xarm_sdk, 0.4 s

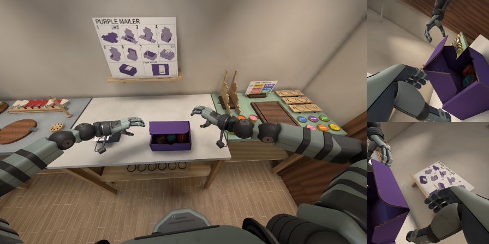R 503 -117 209, 47 41 -78, 57 53 63, 57, tips 13 3 105, 18 73 105, 3 73 105, -11 73 103. L 527 176 147, 30 -50 -81, -21 79 -57, 68, tips 12 1 105, 17 -80 105, 3 -80 105, -10 -80 103. Base. Camera 132 -8 626, 66 -8 -75, -11 -99 0
right.set_servo_cartesian([503.3, -117.4, 209.4, 141.1, 0.7, 132.3])
right.set_gripper_position(603)
right.move_thumb(12.7, 3.1, 104.9)
right.move_index(17.8, 73.0, 105.4)
right.move_middle(3.1, 72.8, 105.4)
right.move_ring(-10.5, 73.3, 102.5)
left.set_servo_cartesian([526.9, 175.8, 147.3, -144.8, 7.5, -159.9])
left.set_gripper_position(721)
left.move_thumb(12.3, 1.3, 104.9)
left.move_index(17.2, -79.7, 105.4)
left.move_middle(3.1, -79.7, 105.5)
left.move_ring(-10.5, -79.7, 102.5)
base.move(0.0, 0.0, 0.0)

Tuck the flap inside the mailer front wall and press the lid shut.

right.set_servo_cartesian([492.3, -99.2, 242.1, 144.6, -8.4, 129.7])
right.set_gripper_position(526)
right.move_thumb(12.7, 7.0, 104.9)
right.move_index(17.8, 70.1, 105.4)
right.move_middle(3.1, 71.0, 105.4)
right.move_ring(-10.5, 73.0, 102.5)
left.set_servo_cartesian([512.8, 188.8, 116.8, -151.1, 2.9, -175.4])
left.set_gripper_position(720)
left.move_thumb(12.1, 1.2, 104.9)
left.move_middle(3.1, -79.8, 105.5)
left.move_ring(-10.5, -79.9, 102.5)
